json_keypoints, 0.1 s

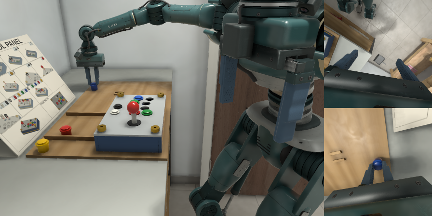R 499 -549 50, 0 0 -100, 93 -35 0, 24. L 335 289 256, 0 0 -100, 0 100 0, 110. Base. Camera 546 537 401, -29 -86 -42, -95 32 -1
{"right": {"points": [498.0, -549.2, 170.0, 478.2, -540.9, 49.9, 518.9, -556.4, 50.0]}, "left": {"points": [335.0, 289.4, 375.7, 335.0, 354.3, 255.7, 335.0, 224.3, 255.7]}, "base": [0.0, 0.0, 0.000]}

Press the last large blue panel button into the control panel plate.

{"right": {"points": [493.6, -535.6, 188.0, 484.6, -531.8, 68.0, 503.5, -538.4, 68.0]}, "left": {"points": [334.9, 289.5, 375.7, 334.9, 354.5, 255.7, 334.9, 224.5, 255.7]}}
